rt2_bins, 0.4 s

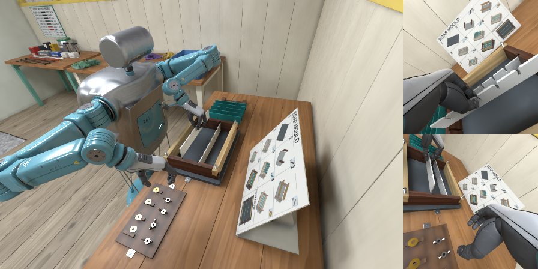R 424 -345 172, 0 0 -100, 82 57 0, 52, tips 15 13 124, 21 80 125, 4 80 125. L 405 18 127, 2 1 -100, -99 -11 -2, 0, tips 14 -37 125, 21 -50 125, 4 -53 124. Base. Camera 726 -630 660, -33 71 -63, 93 37 -7

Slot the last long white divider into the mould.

0 128 128 128 128 128 128 117 128 128 128 128 128 128 128 128 128 129 127 121 129 131 134 255 129 127 128 128 127 129 128 128 128 128 128 128
